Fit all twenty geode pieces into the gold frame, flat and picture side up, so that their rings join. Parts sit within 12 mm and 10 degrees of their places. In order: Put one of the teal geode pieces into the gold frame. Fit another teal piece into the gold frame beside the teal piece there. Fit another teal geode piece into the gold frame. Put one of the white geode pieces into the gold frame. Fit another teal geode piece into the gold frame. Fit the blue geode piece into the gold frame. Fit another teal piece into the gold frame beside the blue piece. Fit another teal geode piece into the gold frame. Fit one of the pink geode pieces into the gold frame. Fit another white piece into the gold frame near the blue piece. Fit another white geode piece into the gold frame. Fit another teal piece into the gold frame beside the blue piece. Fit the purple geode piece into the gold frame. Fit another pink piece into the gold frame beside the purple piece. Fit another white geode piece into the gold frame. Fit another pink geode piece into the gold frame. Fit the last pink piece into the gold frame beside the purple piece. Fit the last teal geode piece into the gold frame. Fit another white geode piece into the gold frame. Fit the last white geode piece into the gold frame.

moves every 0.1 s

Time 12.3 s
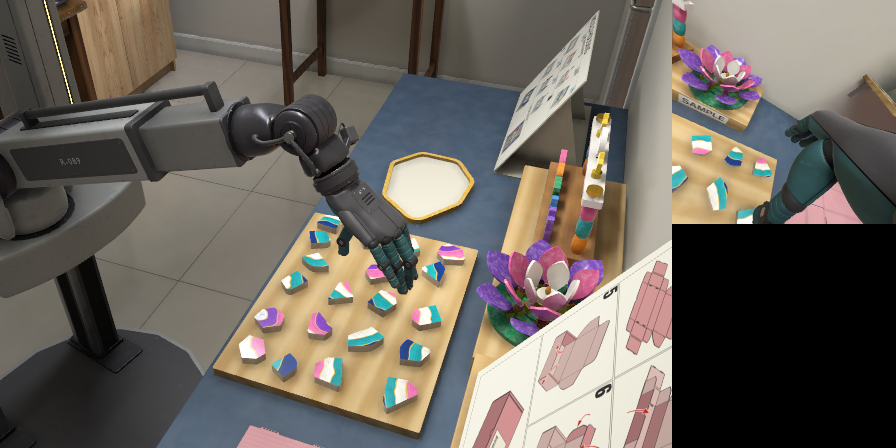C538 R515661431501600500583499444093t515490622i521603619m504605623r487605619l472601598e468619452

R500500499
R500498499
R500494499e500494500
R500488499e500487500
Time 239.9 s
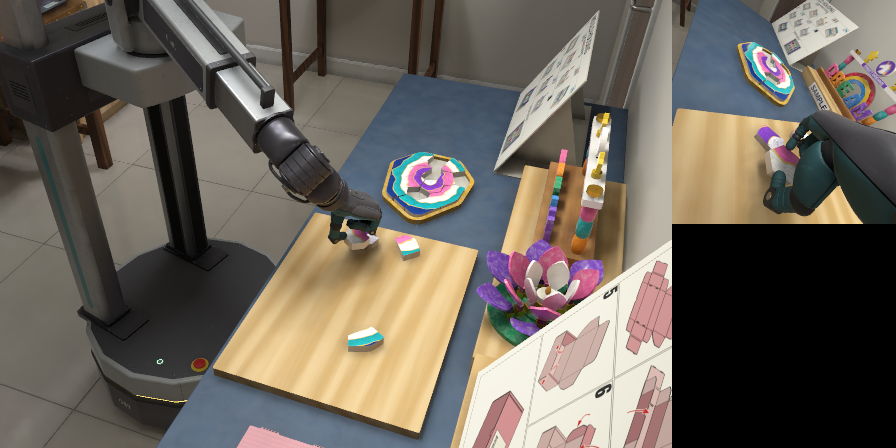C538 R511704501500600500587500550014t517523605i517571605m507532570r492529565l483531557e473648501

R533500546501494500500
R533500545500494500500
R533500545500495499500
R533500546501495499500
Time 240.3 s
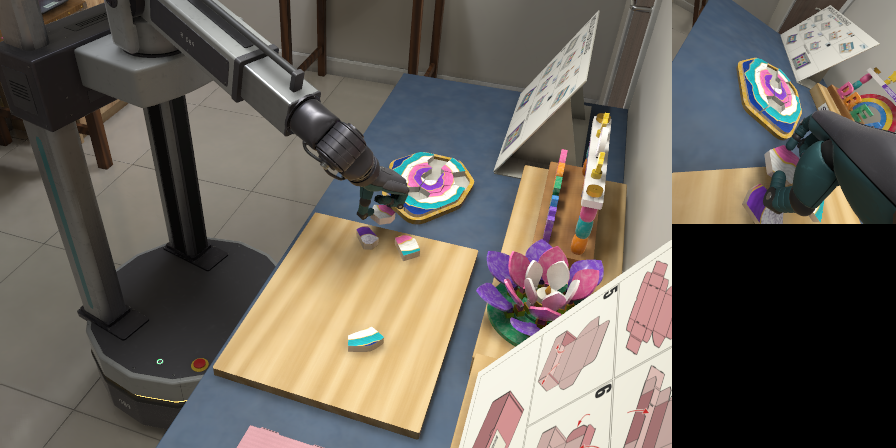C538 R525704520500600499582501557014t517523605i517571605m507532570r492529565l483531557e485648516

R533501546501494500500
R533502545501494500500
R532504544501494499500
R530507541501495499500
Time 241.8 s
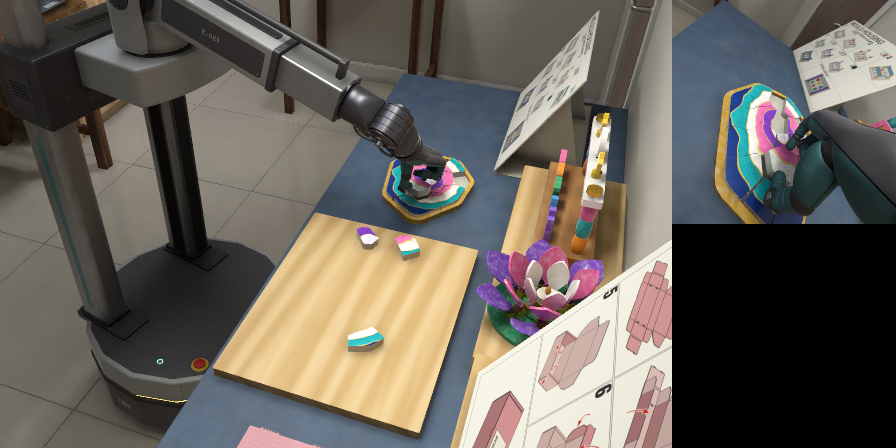C538 R545709549500600500575500567014t517523605i517571605m507532570r492529565l483531557e506653539

R499500498
hold
R500500499
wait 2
R500501499502500501500
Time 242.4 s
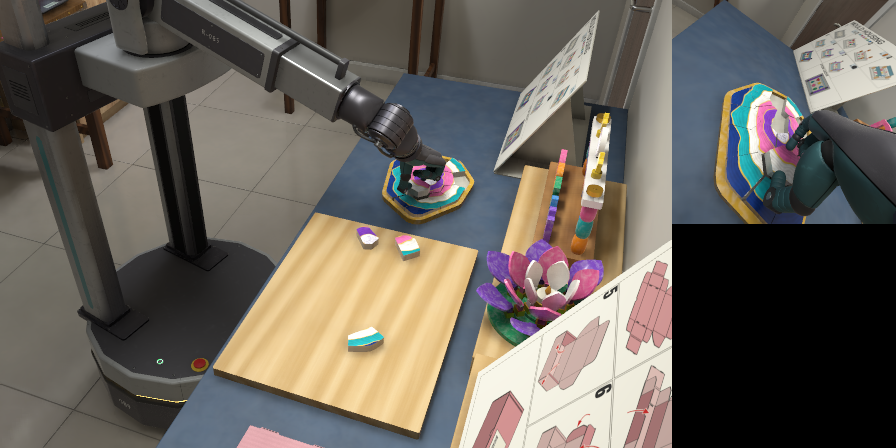C538 R545710549500600500575500567014t517523605i517571605m507532570r492529565l483531557e506653539

R500503499503500502500
R500504499
R500504499
R500503499
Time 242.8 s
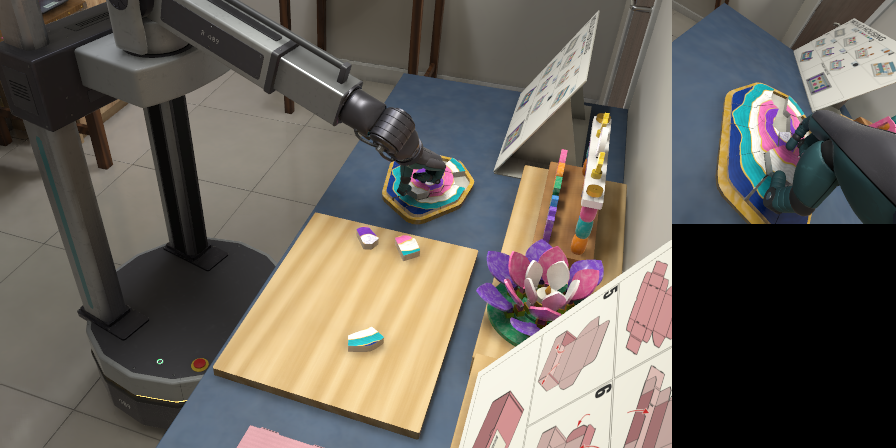C538 R545711549498600502575500567014t517523605i517571605m507532570r492529565l483531557e507655538

R500504499
R500504499
R500504499
R500503499
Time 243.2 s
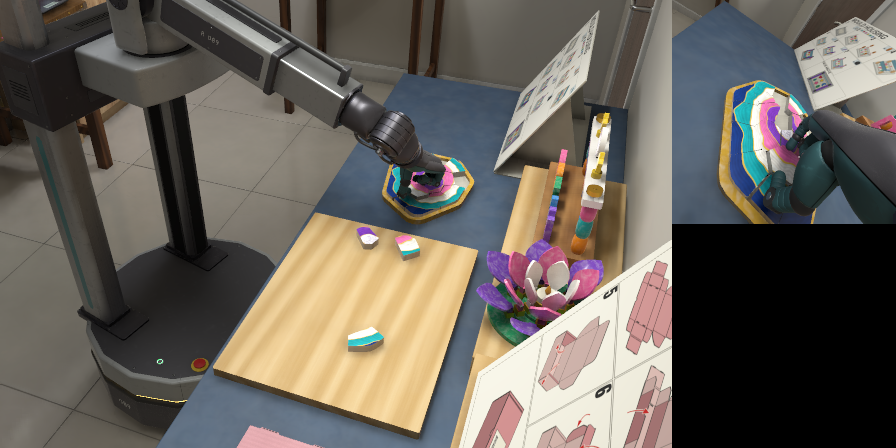C538 R545713549499600502575499567014t517523605i517571605m507532570r492529565l483531557e507656538

R500503500
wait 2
R500500499
hold
Rt499505498i501494498
Rt500502499i501498499
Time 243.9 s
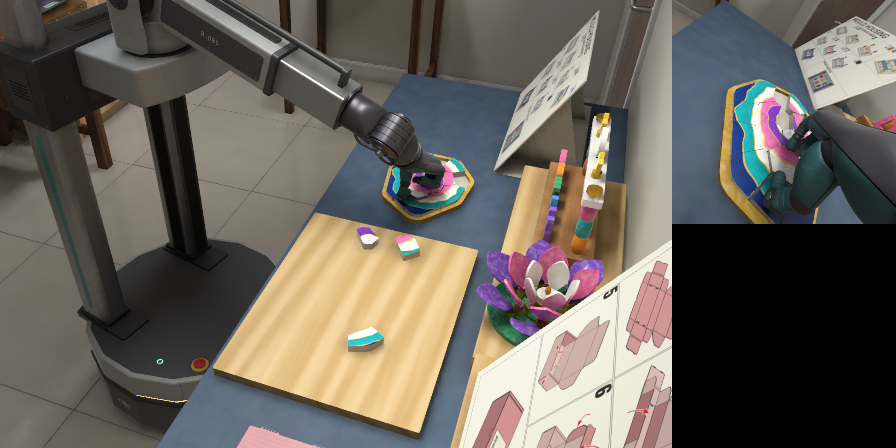C538 R545714549499600502575499567014t517523605i517571605m507532570r492529565l483531557e507657538

R500501499t500499500i500501500r500500501
Rr500500501
Rr500500499
Rt499497501i499504500m500501506r500500503l500500502
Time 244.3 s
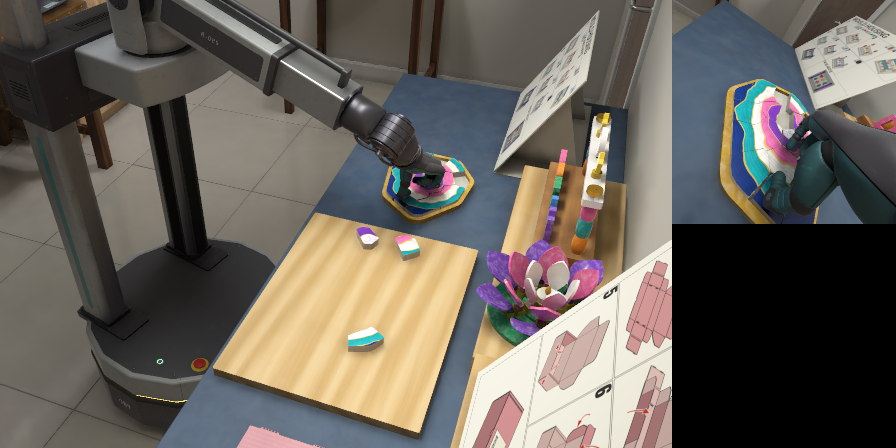C538 R545714549499600502575499567015t517522605i517572605m507532570r492529566l483531557e507657538

Ri499504500m499501510r499501505l499501505
Rm499502511r499501505l500499508
Rm499503510l499500509
Rm500503507r500501503l500500505
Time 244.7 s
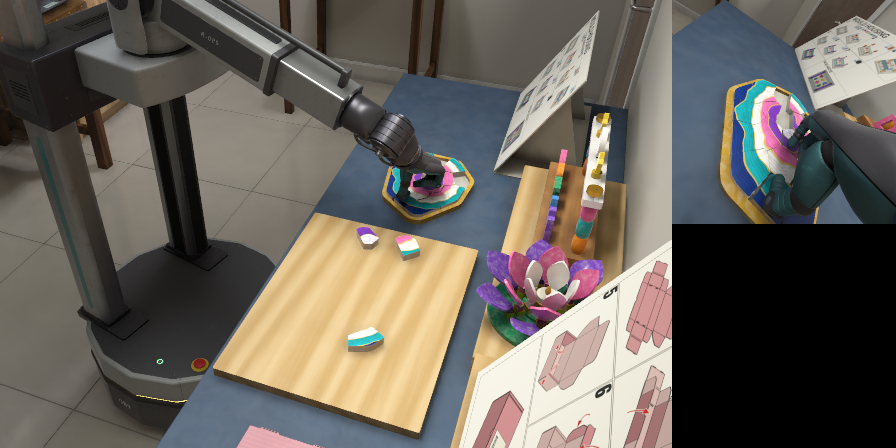C538 R545714549499600502575499567020t516520606i517575605m506534580r492530571l483531563e507657538

Rr500501503
R500499498m500501502r500501503l500501502
R499497494500503500500t500501500r499501503l500501502
R497494487500506500500m500500501r499501503l500501502
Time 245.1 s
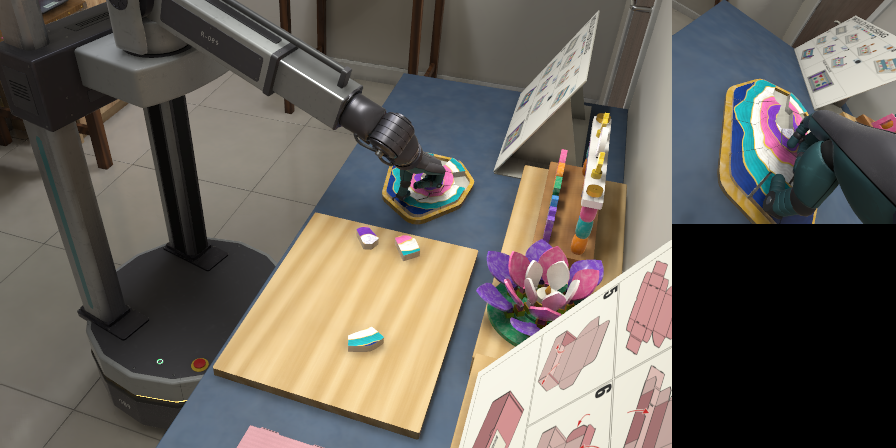C538 R545713548499600502576500566021t516520606i516576605m506536586r492531575l482532567e506657537

R492491474500512500500l500501502
R488488460500519500500l500501502
R485487448499525500500r500500501
R483488440499529501500
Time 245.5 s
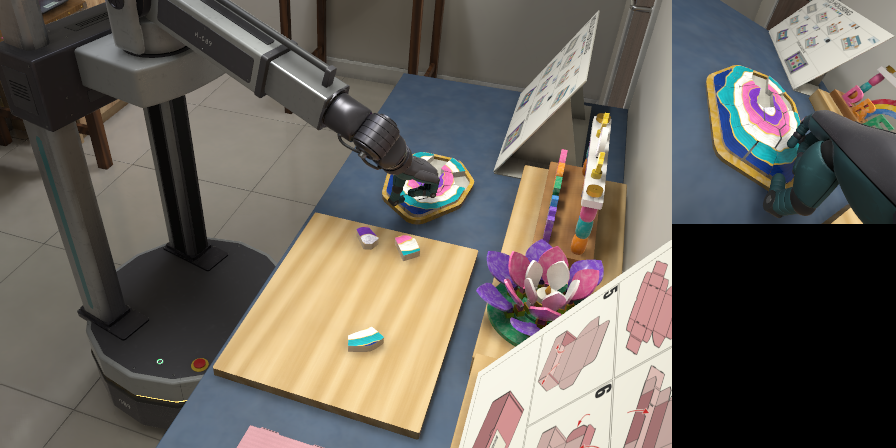C538 R540709533499600503590499545020t516521606i516576605m506536587r491532578l481532569e498653530

R482493437499530501500
R482497437499530501500l501500501
R482499437498531501500
R482500437498531501500
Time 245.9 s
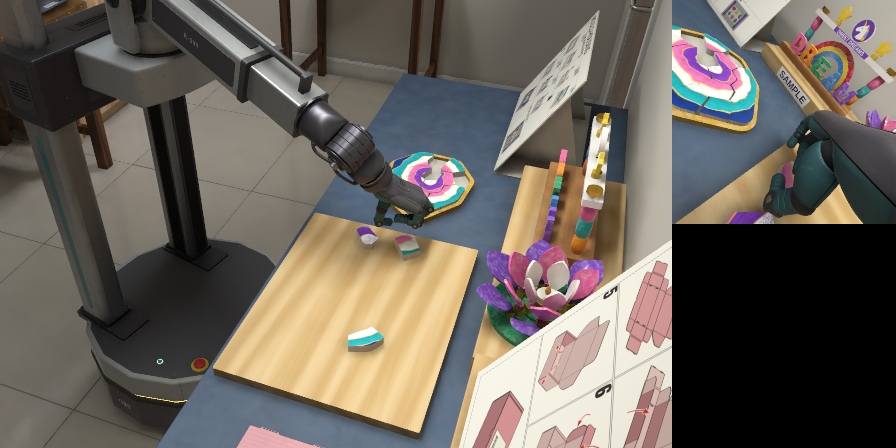C538 R533707507499600503600501502020t516521606i516576605m506536587r491532578l482533570e488651518

R482500437498531500500l500500501
R482500436498531500500
R482500436498531501500
R483501437498530501500
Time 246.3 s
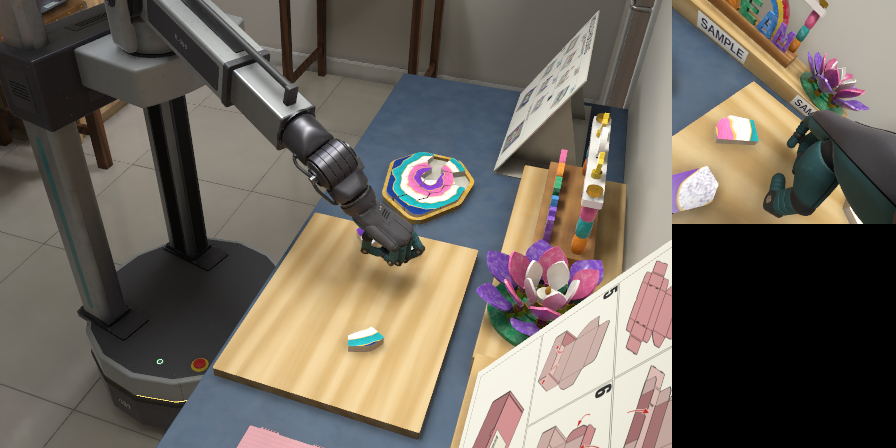C538 R525707481500600502591501459020t516521606i516576605m506536587r491532579l482532570e482651506

R483501437498531501500
R483501437498531500500
R483500439498530500500
R484501443499528501500
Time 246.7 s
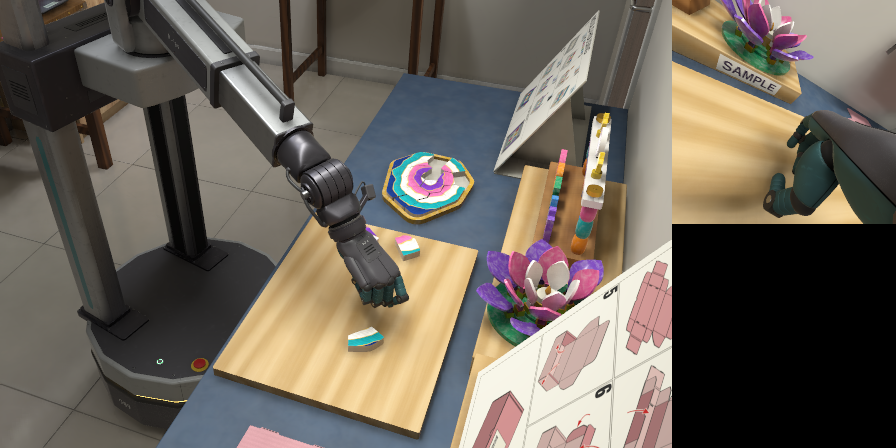C538 R518707455501600501565500424020t516521606i516576605m506536587r491532579l482532570e482651492

R487503453499522501500
R491504466498516501500
R495504481498510500500
R499504492
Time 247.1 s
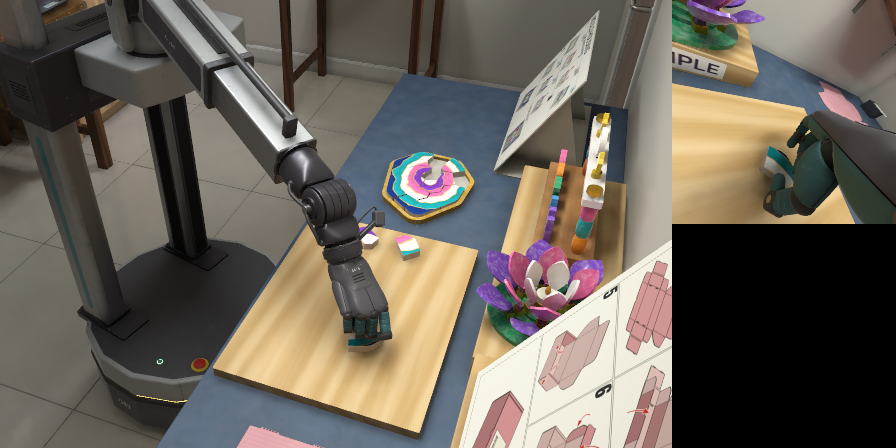C538 R514708441500600500546500411020t516521606i516576605m506536587r491532579l482532570e483653483

R500503498
R500502500500500501500
hold
R501500500
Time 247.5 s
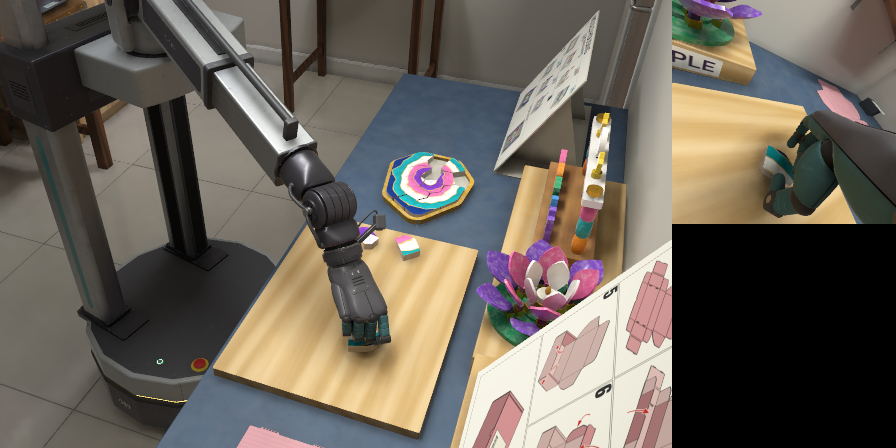C538 R513709440500600500544500410020t516521606i516576605m506536587r491532579l482532570e484653483

hold
hold
hold
R501500500
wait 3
R500504500
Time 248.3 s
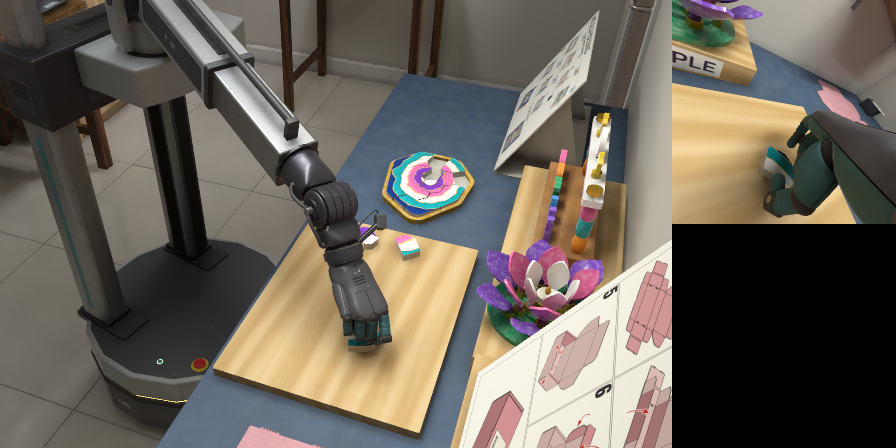C538 R514709440500600500544500410020t516521606i516576605m506536587r491532579l482532570e484653483

R500508499500501500500
R500508499
R500506500
R500503500
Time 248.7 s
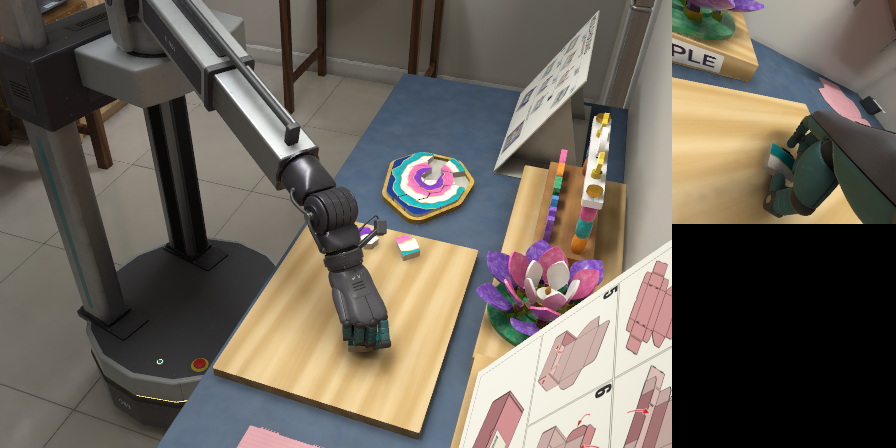C538 R514712440500600500543500410020t516521606i516576605m506536587r491532579l482532570e484656483

Rt500501499i500498500
R500501500t501504498i501495500
Rt501507499i501491500
Rt501507500i500498500
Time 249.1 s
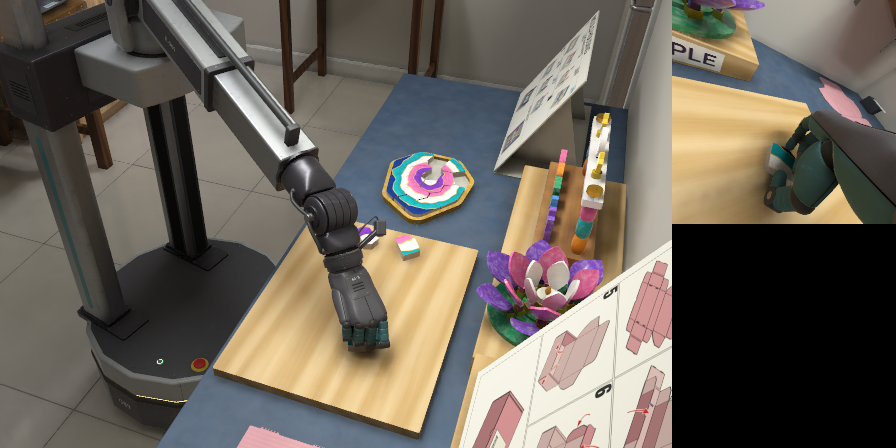C538 R513712440500600500543500410013t517525604i517570606m506536587r491532579l482532570e484656483

Rt500502499i500497499m500500499r500499498l501500500
R501501499t500504498i501496498m500498496r501499496l501499497
Rt500504497i501493497l502499496
Rm500498496r500499496
